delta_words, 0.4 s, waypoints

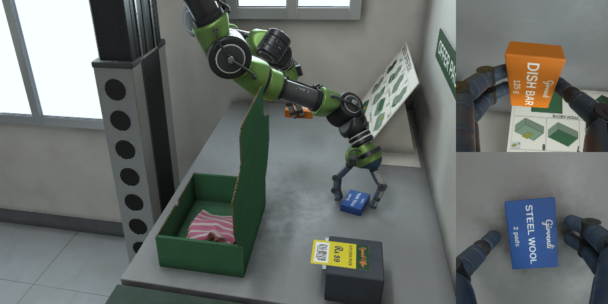R 304 701 1029, -16 95 -27, -86 0 51, 75, tips 0 -46 145, 12 45 147, -12 45 147. L 193 572 1343, 29 95 -8, 24 0 97, 46, tips 0 32 145, 12 -31 147, -12 -31 146. Base. Camera 724, -2 47 88, 100 5 0

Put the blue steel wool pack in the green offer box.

R down 1 tipaway 0 close 9t500505500i500495500m500495500 L right 0 close 15t500477492i500521494m500522494 B500500500
